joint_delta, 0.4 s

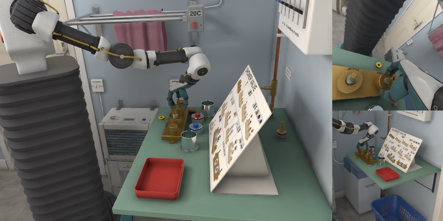R joints 54 11 34 37 -110 -124, 516 -265 65, 1 0 -100, -50 87 0, 43, tips 15 18 124, 24 77 125, 6 76 125, -10 43 56, -22 42 51. Torso joints 449. Base. Camera 28 -1309 592, 34 84 -43, 91 -41 -7

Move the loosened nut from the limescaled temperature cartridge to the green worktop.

R399536737612479743485t498520495i499489498m500489498r500500500l501500501 B500500500
